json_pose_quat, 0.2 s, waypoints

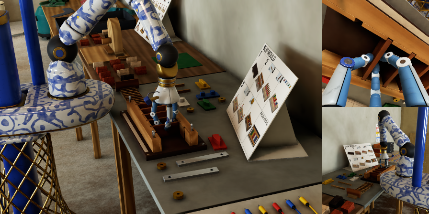R 389 -262 916, -8 0 -100, -13 99 1, 13, tips 0 -13 147, 13 8 147, -14 8 147. Base. Camera 174 -1885 1638, 12 92 -37, 99 -15 -7
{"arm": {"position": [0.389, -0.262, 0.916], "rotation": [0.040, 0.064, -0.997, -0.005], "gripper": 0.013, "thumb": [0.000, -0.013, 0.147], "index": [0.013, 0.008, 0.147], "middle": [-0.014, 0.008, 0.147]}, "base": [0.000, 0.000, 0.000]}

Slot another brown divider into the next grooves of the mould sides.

{"arm": {"position": [0.389, -0.262, 0.915], "rotation": [0.036, 0.062, -0.997, -0.003], "gripper": 0.015, "thumb": [0.000, -0.017, 0.146], "index": [0.014, 0.007, 0.146], "middle": [-0.014, 0.007, 0.146]}}
